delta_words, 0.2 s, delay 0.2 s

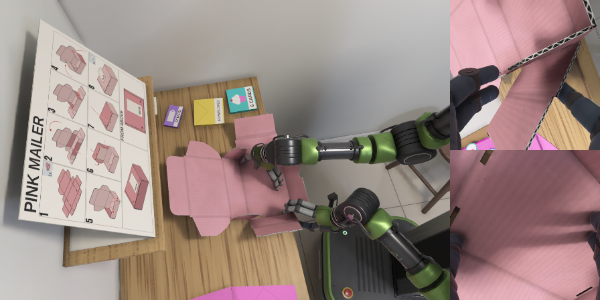R 66 1129 442, -5 100 -8, 79 -1 -61, 126, tips 0 -75 145, 12 74 147, -12 74 146. L 154 1069 277, -81 54 23, 43 81 -39, 55, tips 0 38 145, 12 -34 146, -12 -35 146. Base. Camera 1966, -5 90 43, 100 5 0

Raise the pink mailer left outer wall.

R right 2 down 9 near 1 tipaway 0 close 9t500506502i500484504m500500500 L up 8 away 33 tipnear 14 cw 15 tipleft 2 close 4t500496499i500500500m500500500 B500500500
